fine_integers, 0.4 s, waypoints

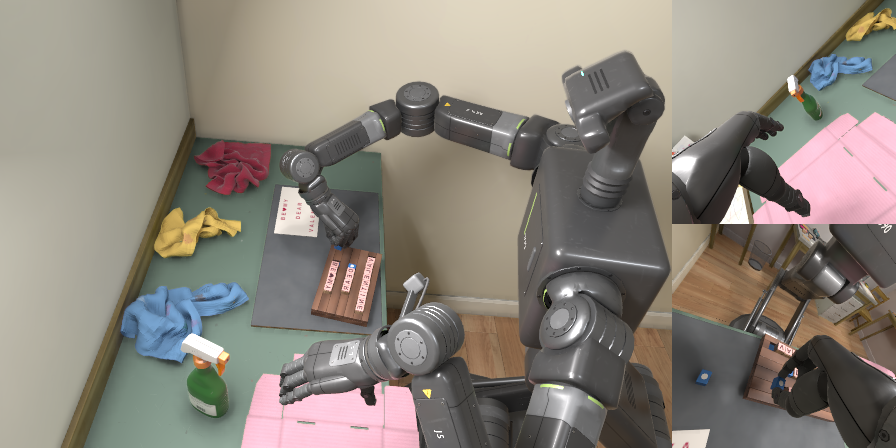R 453 -136 72, 0 0 -100, -98 20 0, 5, tips 15 33 124, 16 61 125, 7 45 63, -10 42 56, -22 41 51. L 377 350 276, 0 0 -100, -100 0 0, 96, tips 15 12 123, 21 -106 124, 4 -106 125, -13 -107 122, -28 -104 102. Base. Camera 337 762 1014, 10 -71 -70, -97 -22 8
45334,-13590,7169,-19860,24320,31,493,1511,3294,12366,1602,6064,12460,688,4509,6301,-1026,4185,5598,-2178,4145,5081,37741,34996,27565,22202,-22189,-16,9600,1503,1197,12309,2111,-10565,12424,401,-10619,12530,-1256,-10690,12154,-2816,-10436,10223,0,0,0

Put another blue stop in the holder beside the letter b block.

45056,-11128,6550,-22241,22204,16,0,1608,4380,11999,1682,5083,12156,687,4514,6297,-1018,4330,5530,-2098,4057,5132,37710,34968,27546,22202,-22201,-4,9600,1503,1197,12309,2111,-10565,12424,401,-10619,12530,-1256,-10691,12154,-2816,-10436,10223,-8,-25,-1
